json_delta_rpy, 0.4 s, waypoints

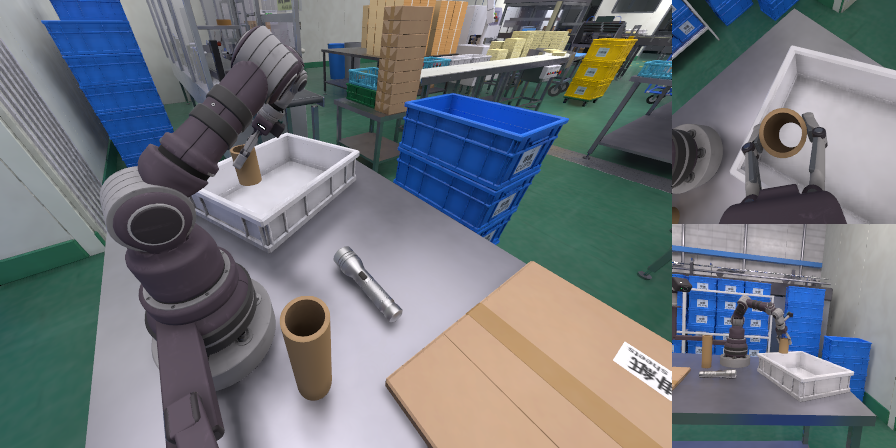R 151 256 976, -56 31 -77, 49 87 0, 47. Camera 47 -268 1197, 42 65 -64, 84 -54 0

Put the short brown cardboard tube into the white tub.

{"arm": {"position": {"x": 4.1, "y": 94.2, "z": -47.3}, "rotation": {"roll": 0.3, "pitch": 0.1, "yaw": -19.0}, "grip": 0.39}}
